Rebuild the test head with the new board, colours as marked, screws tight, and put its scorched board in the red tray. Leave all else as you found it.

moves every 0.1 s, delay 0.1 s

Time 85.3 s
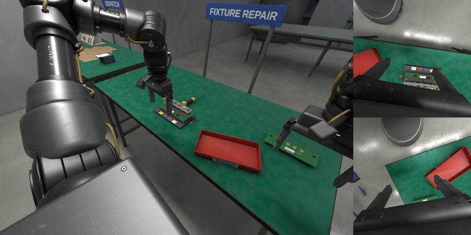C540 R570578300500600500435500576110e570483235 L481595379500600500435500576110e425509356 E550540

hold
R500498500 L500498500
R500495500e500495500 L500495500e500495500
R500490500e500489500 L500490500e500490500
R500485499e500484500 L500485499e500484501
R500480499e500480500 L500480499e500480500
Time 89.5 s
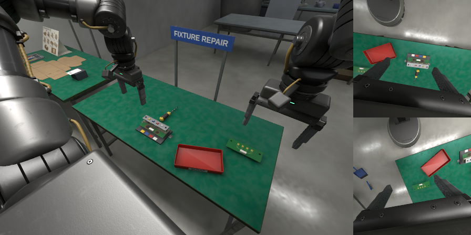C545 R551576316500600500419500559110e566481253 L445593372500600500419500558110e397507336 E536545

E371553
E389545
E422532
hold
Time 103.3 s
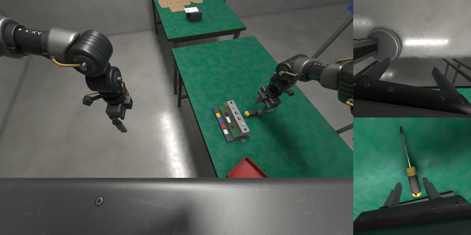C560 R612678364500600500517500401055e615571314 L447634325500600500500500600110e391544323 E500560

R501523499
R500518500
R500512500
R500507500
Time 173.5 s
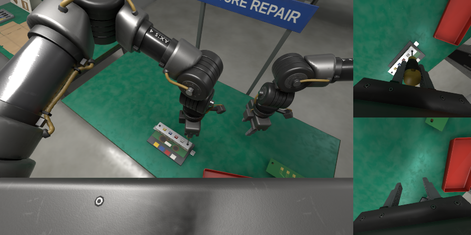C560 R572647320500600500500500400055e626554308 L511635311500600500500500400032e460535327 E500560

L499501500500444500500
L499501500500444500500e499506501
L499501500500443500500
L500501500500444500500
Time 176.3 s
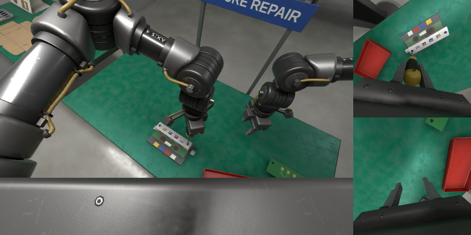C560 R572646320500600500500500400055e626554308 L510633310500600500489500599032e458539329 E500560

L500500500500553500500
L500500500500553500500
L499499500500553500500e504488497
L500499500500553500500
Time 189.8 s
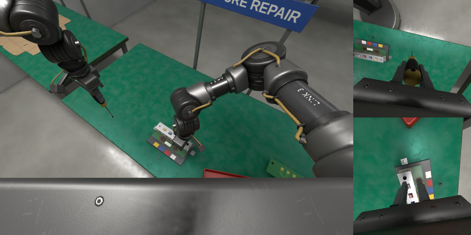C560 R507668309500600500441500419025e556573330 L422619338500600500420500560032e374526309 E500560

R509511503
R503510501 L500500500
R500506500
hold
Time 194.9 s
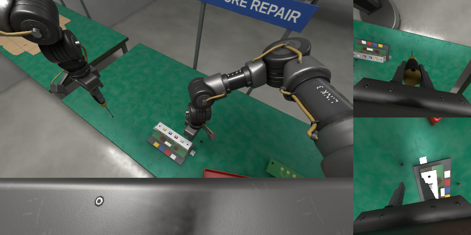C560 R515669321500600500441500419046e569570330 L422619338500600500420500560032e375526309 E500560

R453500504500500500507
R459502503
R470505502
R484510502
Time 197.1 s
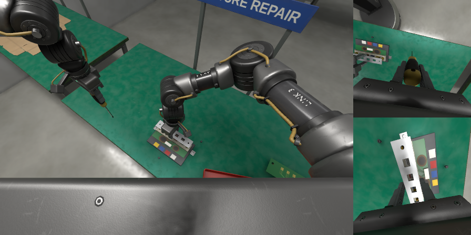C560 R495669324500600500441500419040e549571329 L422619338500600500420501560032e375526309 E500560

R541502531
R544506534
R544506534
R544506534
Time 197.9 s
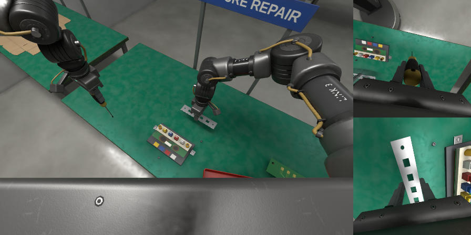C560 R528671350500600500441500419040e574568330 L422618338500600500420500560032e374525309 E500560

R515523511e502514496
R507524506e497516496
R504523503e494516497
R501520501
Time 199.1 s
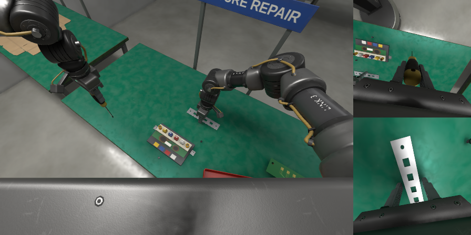C560 R535689356500600500441500419054e573579328 L422619338500600500420500560032e375526309 E500560

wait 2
R500492500
R501483499
R500472497
R497467493
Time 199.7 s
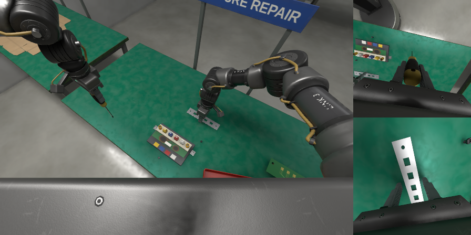C560 R535686355500600500441500419054e574577328 L422619338500600499420501560032e375526309 E500560

R494467489e509476504
R490473482500500500495e506480503
R486479474e503486502
R483485467500500500490e500494501
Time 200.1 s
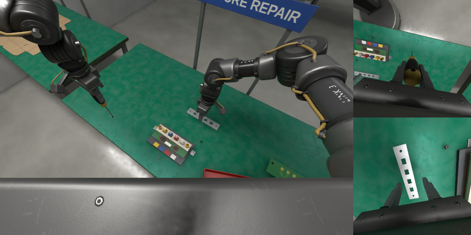C560 R533673351500600501441500419054e578568330 L422619338500600500420500560032e374526309 E500560

R478491460e494500501
R476497455499500500495e488505501
R474499451e482508501
R473500451500500500496e476509501
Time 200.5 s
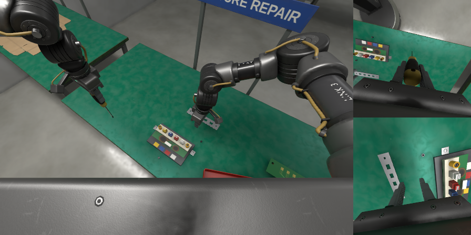C560 R524669335500600501441500419039e576567330 L422619338500600499420500560032e374526309 E500560

R474500452e474509501 L500500500
R476501457e472510500
R483507468
R489515478
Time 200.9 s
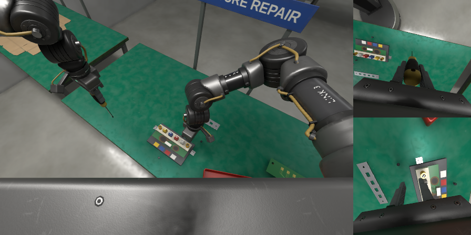C560 R514669316500600501441501419035e566571330 L422619338500600500420501560032e375526309 E500560

R495519490499499500500
R498519497
R500515500
R500509500
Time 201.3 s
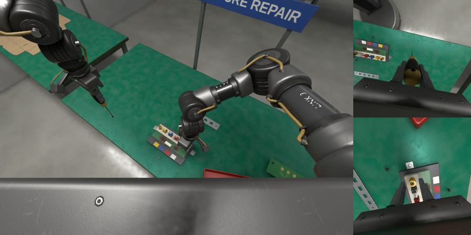C560 R511675311500600500442500419035e561578329 L422619338500600500420500560032e375526309 E500560

R500504500
hold
hold
R500500500500500500477
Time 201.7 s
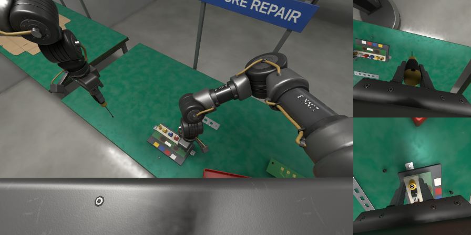C560 R511678311500600500442500419035e561580328 L422619338500600500420500560032e375526309 E500560

R501500500
hold
hold
hold
hold
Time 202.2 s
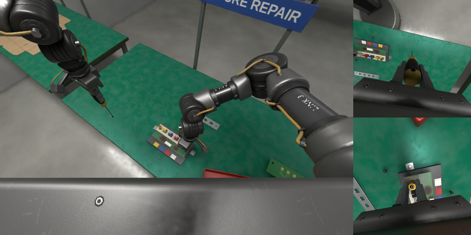C560 R511678311500600500442500419017e562580328 L422619338500600500420500560032e375526309 E500560

R500500500500501500493
R500500500500501500504
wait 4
R499495500
R500489500
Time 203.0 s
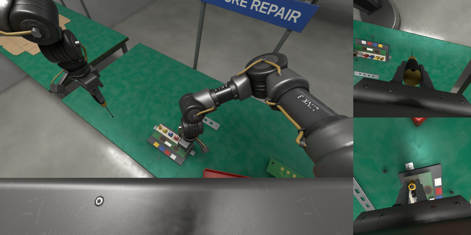C560 R511678311500600500441500419017e562580328 L422619338500600500420500560032e375526309 E500560

R500481500
R502477501
R509481510e510480505
R518490520
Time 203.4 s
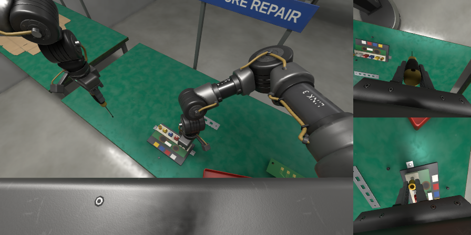C560 R511670311500600500441500419017e562575330 L422619338500600500420501560032e375526309 E500560

R524503527
R525514528
R520522522
R512525514
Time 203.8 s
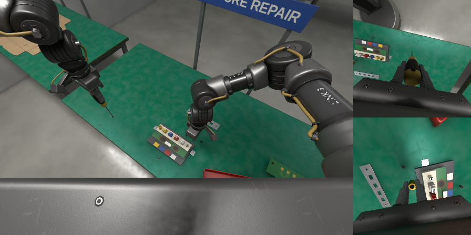C560 R520673322500600500441500419017e571572330 L422619338500600500420500560032e374526309 E500560

R506526507
R502525503
R501521501
R500517500
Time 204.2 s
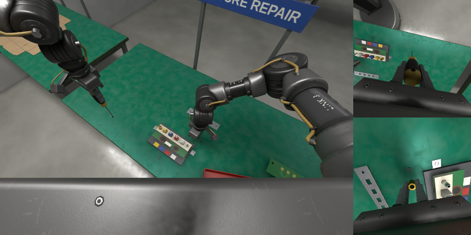C560 R523683325500600500441500419017e574579328 L422619338500600500420500560032e375526309 E500560

R500512499
R500507500
hold
R500501500500499500515
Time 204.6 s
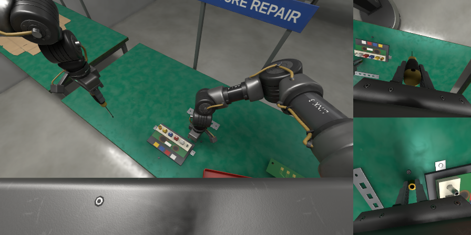C560 R523688325500600500441500419017e573583326 L422619338500600500420500560032e375526309 E500560

hold
R500501499
hold
R500500500
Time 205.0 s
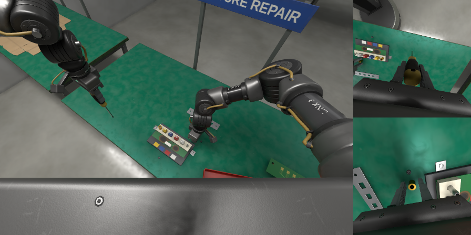C560 R523688325500600500442500419032e573583326 L422619338500600500420500560032e375526309 E500560

hold
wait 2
R500491500e500491503
R500481500e501485505
R497470500e501478507
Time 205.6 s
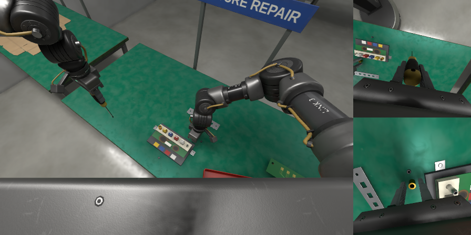C560 R523686325500600500442500419032e573583327 L422619338500600500420500560032e374526309 E500560

R493465501e498477507
R484466503e489478507
R475472505e478480507
R463481508
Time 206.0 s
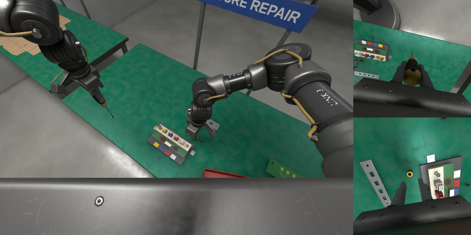C560 R518673326500600500442500419032e572574329 L422619338500600500420500560032e374526309 E500560

R454489511
R446495512
R443498513
R443499513
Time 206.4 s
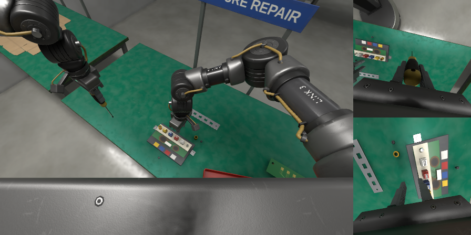C560 R499668330500600500442500419032e555570330 L422619338500600500420500560032e375526309 E500560

R447501511e445499488
R457505509e455504486
R470511507e466508487
R484518504
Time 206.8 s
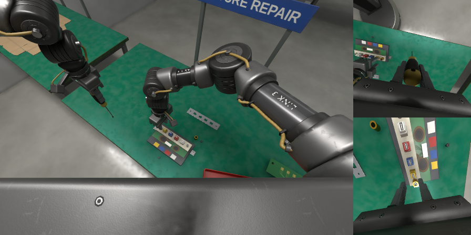C560 R479670335500600499442500419032e533571326 L422619338500600500420501560032e375526309 E500560

R495521502
R500517501
R501510500
R500505499
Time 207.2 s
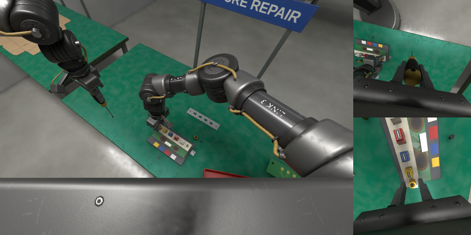C560 R476677336500600500442500419032e527576322 L422619338500600500420500560032e374526309 E500560

hold
hold
R500499500501500500480
hold
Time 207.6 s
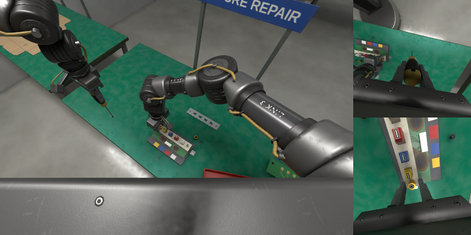C560 R476678335500600500442500419032e527577322 L422619338500600500420501560032e375526309 E500560

R501500500
hold
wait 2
R500500500500501500493
R500500500500501500504
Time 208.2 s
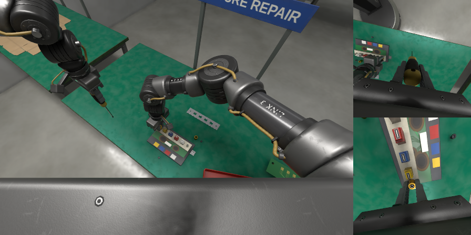C560 R476678335500600501442501419017e527577322 L422619338500600500420500560032e375526309 E500560

hold
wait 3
R501495500
R501489500
R500481500
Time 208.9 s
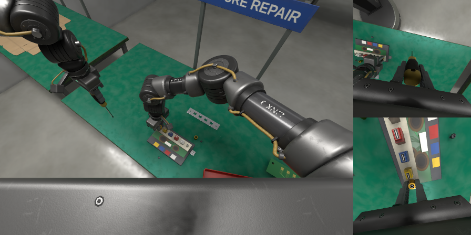C560 R476677335500600501441501419017e527577322 L422619338500600500420501560032e375526309 E500560

R501477501
R509481510
R518489521
R524503529
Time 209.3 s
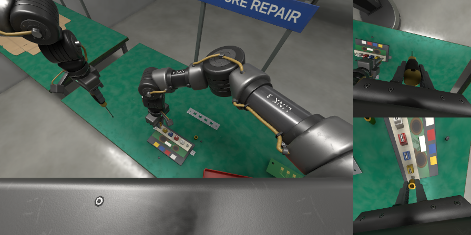C560 R478669337500600501441501419017e530572325 L422619338500600500420501560032e375526309 E500560

R525514530
R519523522
R511525514
R505526506e493515493
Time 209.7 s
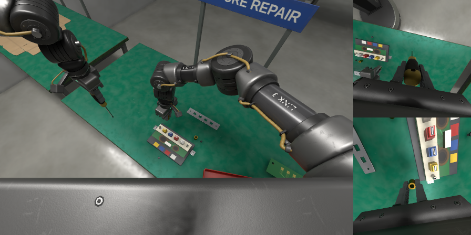C560 R487674348500600500441500419017e535574325 L422619338500600499420500560032e374526309 E500560

R502524503
R501521501
R501517500
R501512500
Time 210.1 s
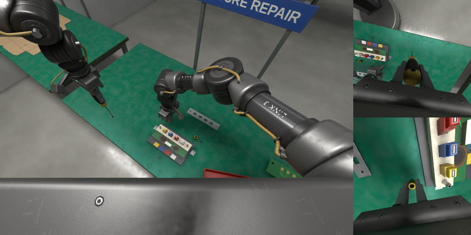C560 R488684350500600501441501419017e532580323 L422619338500600500420500560032e375526309 E500560

R500507500
R500503500
R500501499500499500515
R500501500
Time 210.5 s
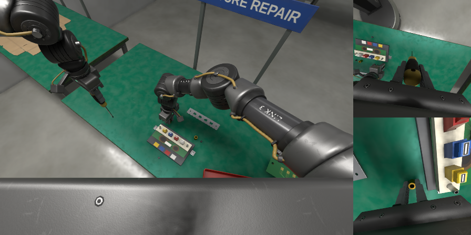C560 R488688350500600501441500419017e530583321 L422619338500600500420500560032e375526309 E500560

hold
hold
hold
hold
R500491500
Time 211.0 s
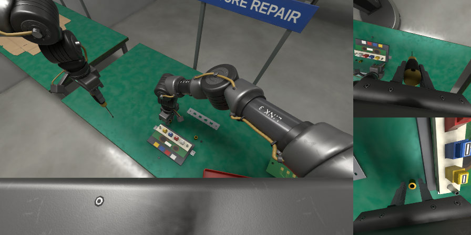C560 R488688350500600501442500419032e530584321 L422619338500600500420500560032e375526309 E500560

R500481499
R500470498
R499464494
R497462487e513473512
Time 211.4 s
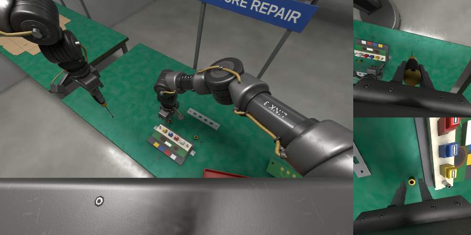C560 R488681350500600501442501419032e533579324 L422619338500600500420501560032e375526309 E500560

R494467477e510476509
R490476465e505485505
R488488457499501500500e499496501
R490504465
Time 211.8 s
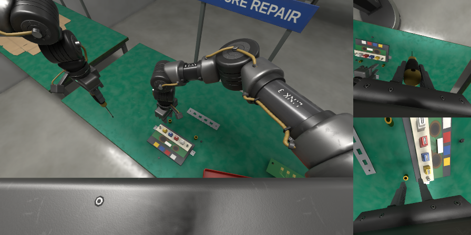C560 R486668341500600501442501419032e538569327 L422619338500600499420501560032e375526309 E500560

R494518480
R498525492
R500525498
R500518500
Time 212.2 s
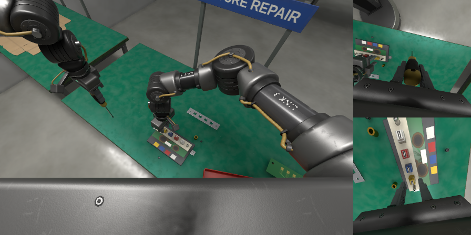C560 R483673331500600500441500419032e536574326 L422619338500600500420500560032e375526309 E500560

R499511500
hold
hold
hold
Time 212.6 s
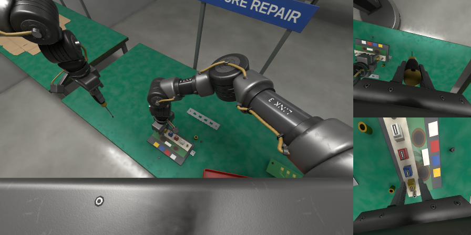C560 R482678331500600500441500419032e534578324 L422619338500600500420500560032e375526309 E500560

R501500500500500500478
hold
hold
R500500500
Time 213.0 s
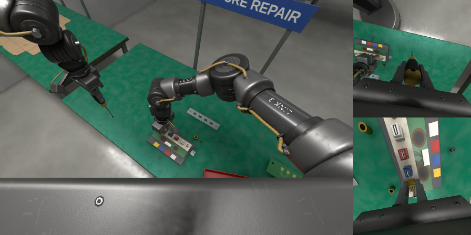C560 R483678331500600500441500419016e535578324 L422619338500600500420500560032e375526309 E500560

hold
hold
R500500500500500500494
R500500500500500500504
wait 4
R501488500
R502477501
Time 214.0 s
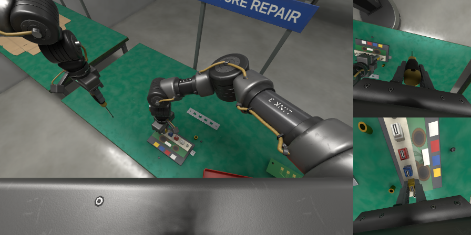C560 R483678331500600500441500419015e535578324 L422619338500600500420500560032e375526309 E500560

R508478509
R515488517
R522499525
R523507528e514498504
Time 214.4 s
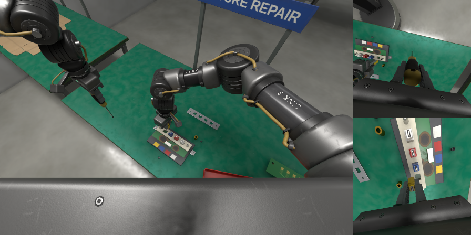C560 R487671336500600500441500419015e539573327 L422619338500600500420500560032e375526309 E500560

R521514524
R514517516
R508519508
R503520504
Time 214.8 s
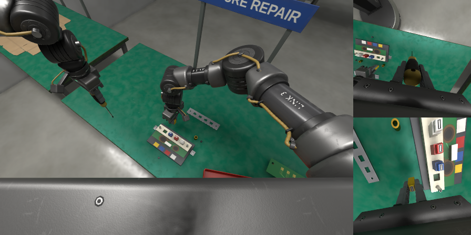C560 R494677344500600500441500419015e543574328 L422619338500600500420500560032e374526309 E500560

R501518501
R501515500
R501510500
R500506500
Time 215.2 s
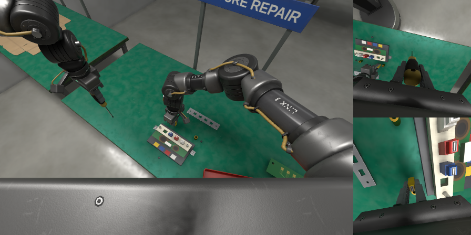C560 R495684345500600500441500419015e542579326 L422619338500600500420500560032e375526309 E500560

R499503500
R499501500500499500515
R500501500
hold
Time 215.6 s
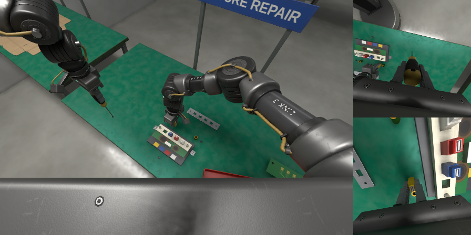C560 R495685345500600500442500419015e541581325 L422619338500600500420500560032e375526309 E500560

hold
hold
hold
hold
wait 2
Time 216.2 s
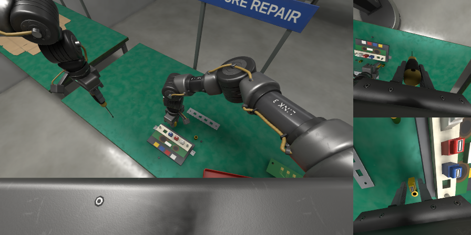C560 R495685345500600500442500419030e541581325 L422619338500600500420501560032e375526309 E500560

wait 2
R500492500
R500482499
R500471497
R499465493e509475509
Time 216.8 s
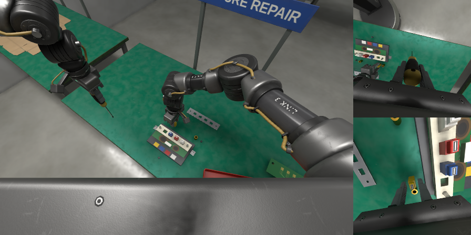C560 R495682345500600500442500419030e542579326 L422619338500600500420501560032e375526309 E500560

R497467485e506475508
R494474473e504483505
R491484462
R490492458500501500500
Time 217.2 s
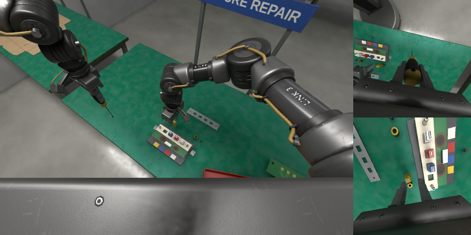C560 R493669339500600500442500419030e545570329 L422619338500600499420501560032e375526309 E500560

R492507468
R496519482
R499525493
R500522499
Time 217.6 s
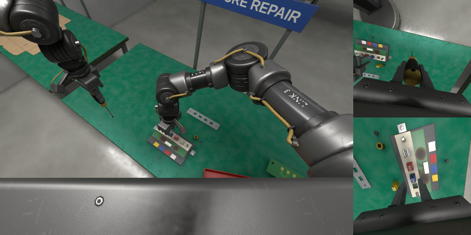C560 R490671326500600501441500419030e544573328 L422619338500600500420500560032e375526309 E500560

R500516500
R499509500
R500504500
hold
